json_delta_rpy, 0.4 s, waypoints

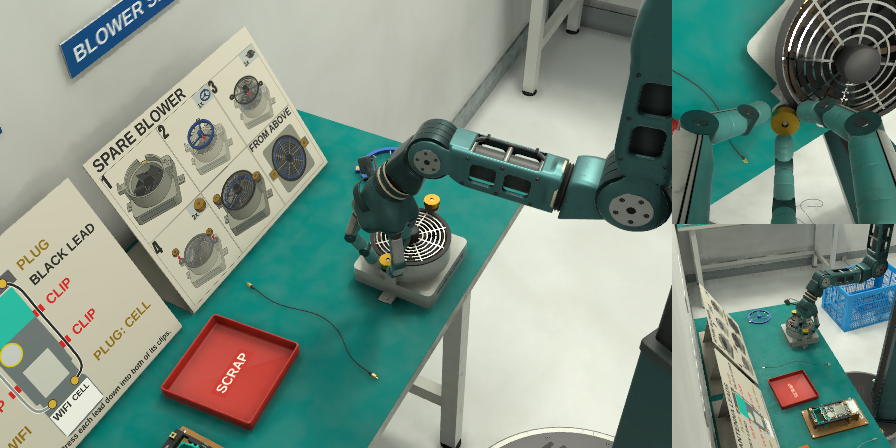R 344 182 92, 1 0 -100, -74 -67 0, 29, tips 0 -23 152, 19 11 152, -20 11 152. Camera -400 712 1076, 61 -36 -70, -57 -82 -7

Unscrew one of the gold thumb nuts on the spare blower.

{"arm": {"position": {"x": 0.1, "y": 0.0, "z": 0.0}, "grip": 0.06, "thumb": {"thumb_x": 0.0, "thumb_y": 6.3, "thumb_z": 0.1}, "index": {"index_x": -4.5, "index_y": -2.4, "index_z": -0.6}, "middle": {"middle_x": 3.9, "middle_y": -2.0, "middle_z": 0.0}}}
